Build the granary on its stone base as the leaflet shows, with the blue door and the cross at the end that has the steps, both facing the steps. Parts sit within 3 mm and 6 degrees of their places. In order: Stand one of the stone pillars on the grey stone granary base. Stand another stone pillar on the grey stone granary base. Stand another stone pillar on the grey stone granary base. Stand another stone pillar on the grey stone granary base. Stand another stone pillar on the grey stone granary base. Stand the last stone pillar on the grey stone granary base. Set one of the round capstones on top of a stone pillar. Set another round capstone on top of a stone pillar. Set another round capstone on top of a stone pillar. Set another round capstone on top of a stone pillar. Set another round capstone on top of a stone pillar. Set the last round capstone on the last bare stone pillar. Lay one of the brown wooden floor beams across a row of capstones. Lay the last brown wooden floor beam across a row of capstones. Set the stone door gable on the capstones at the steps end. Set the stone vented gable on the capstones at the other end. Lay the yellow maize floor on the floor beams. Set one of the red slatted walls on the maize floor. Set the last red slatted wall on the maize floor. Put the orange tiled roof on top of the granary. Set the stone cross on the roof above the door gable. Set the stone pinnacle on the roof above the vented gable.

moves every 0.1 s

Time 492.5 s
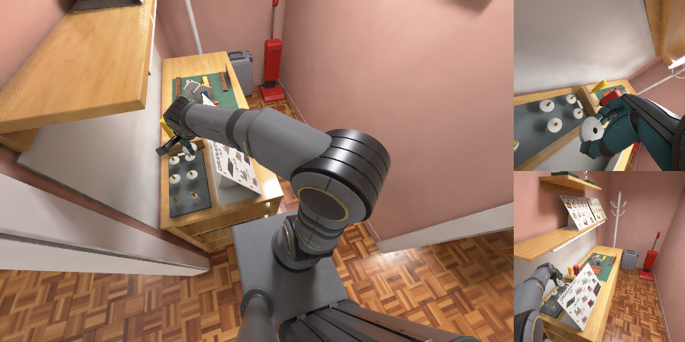C558 R442609336501600500439501579039t513512605i517564605m504564605e523543275 E485558

R457545460500493501500
R457546460500493501500
R458548461500493501500
R461550463500493501500
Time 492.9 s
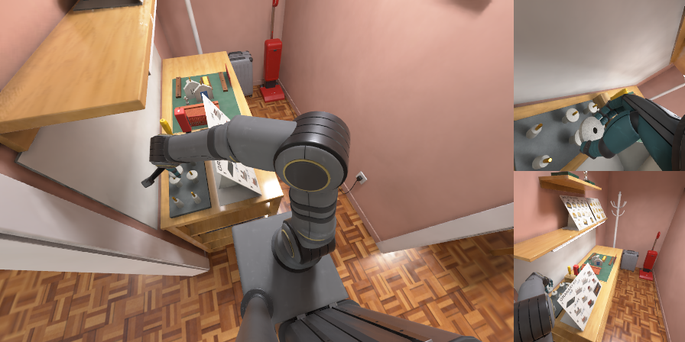C558 R428623324501600500433501574039t513512605i517564605m504564605e517546285 E485558

R467552469500494501500
R474551475500495501500
R483545483
R490537490500498500500
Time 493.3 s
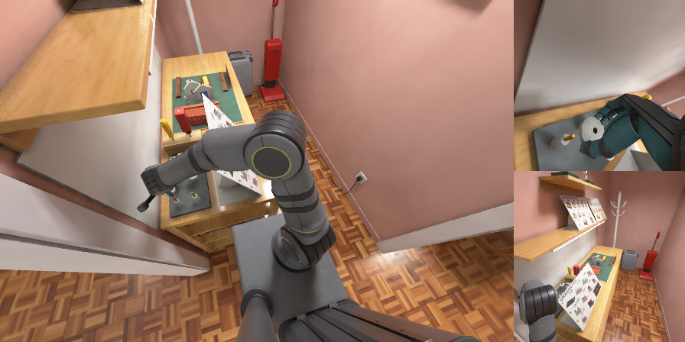C558 R419640315501600500429500570039t513512605i517564605m504564605e506552293 E485558

R496527495
R499518499500499500500
R501510500
hold
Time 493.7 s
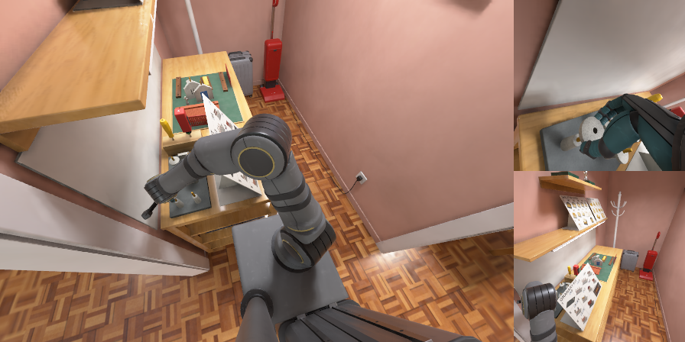C558 R417647313501600500428501569039t513512605i517564605m504564605e502554294 E485558

R501502501
hold
R501500501
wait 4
R503499501
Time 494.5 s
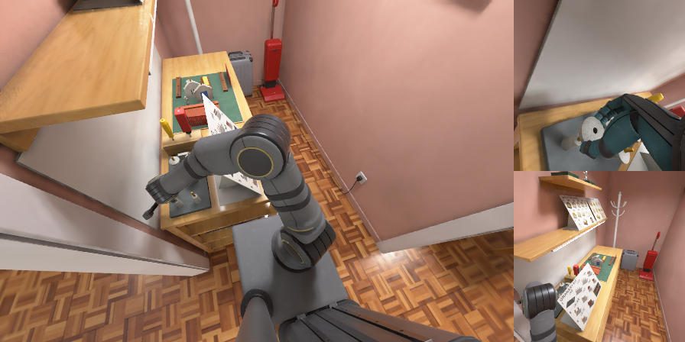C558 R418648313501600500428501569039t513512605i517564605m504564605e502554294 E485558

R504498502499500501500t500514498i501492499m500495499
R504499502
R503501502
R502503501
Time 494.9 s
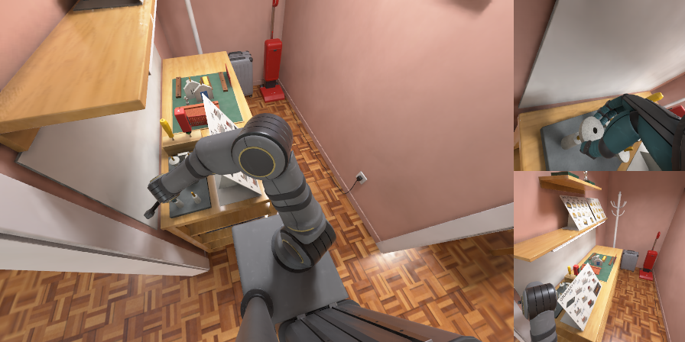C558 R418648314500600499428500569039t513512605i519564606m503564605e502554294 E485558

R501503501
R501503501
R501504501
R501505501
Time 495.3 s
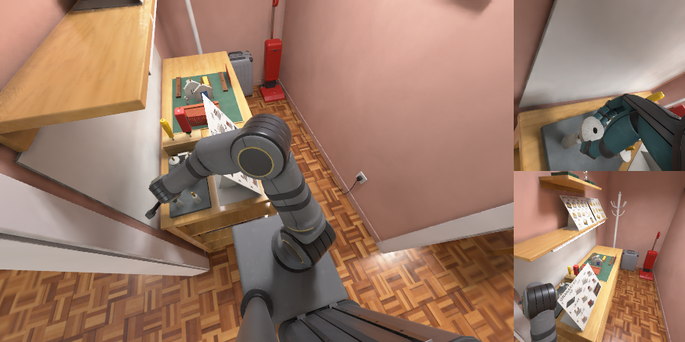C558 R418649314500600499428501569039t513512605i519564606m503564605e502554294 E485558

R501506500
R501506500
R501506500
R501506501
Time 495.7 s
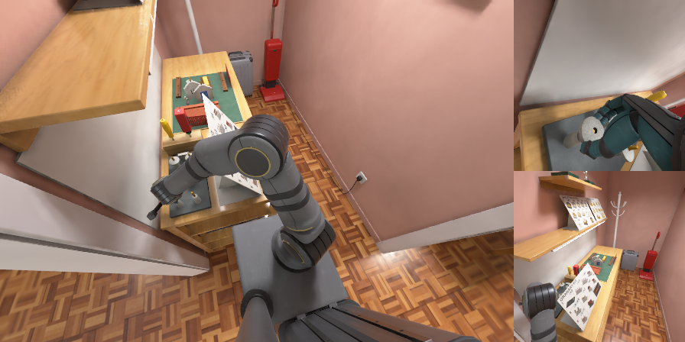C558 R418651314500600499428501569039t513512605i519564606m503564605e501555295 E485558

R501506501
R501506501
R501506500t502514498i499493499
R501506500
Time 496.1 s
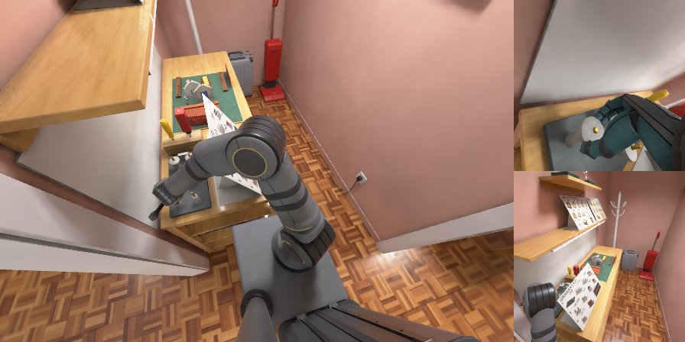C558 R418653314500600499428501569039t513512605i519564606m503564605e500556295 E485558

R501506500
R501506501
R501507501
R501507501
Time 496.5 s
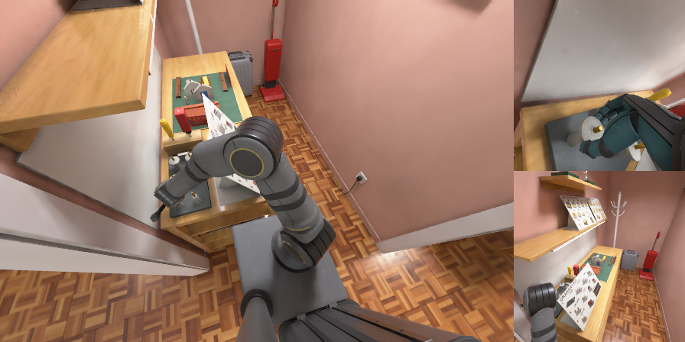C558 R418655314500600499428501569039t514512605i518564606m503564605e499557296 E485558

R501507501
R501506500
R501506500
hold
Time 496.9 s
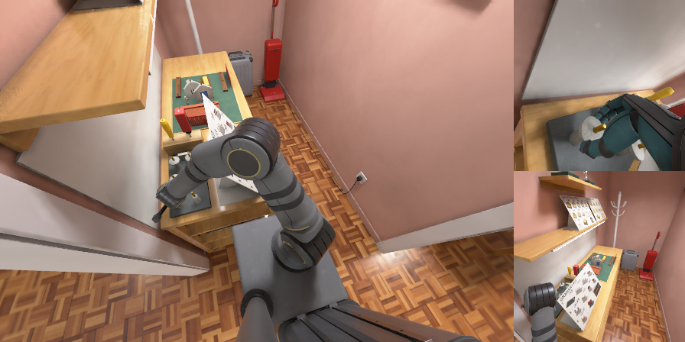C558 R418658314500600499428501569039t514512605i518564606m503564605e498558296 E485558

hold
hold
hold
R501499501
hold
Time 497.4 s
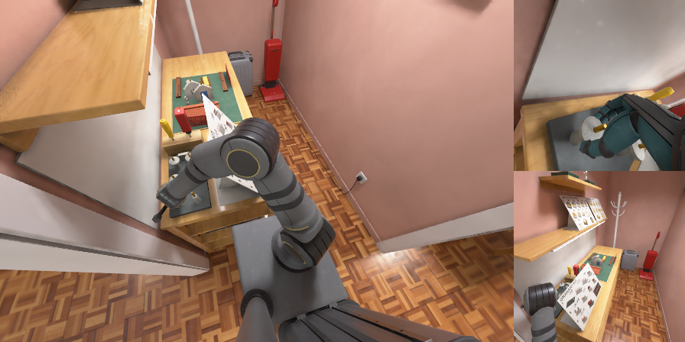C558 R418658314500600499428500569039t514512605i518564606m503564605e497558296 E485558

hold
hold
Rt500513498i499492499
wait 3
Rt500510499i500494499m500496499
Rt500503500i500498500m500499500
Rt500499500i500501500m500501500
Rt500499500i500502500m500502500
Rt500498500i500502500m500502500
Rt500498500i500502500m500503500
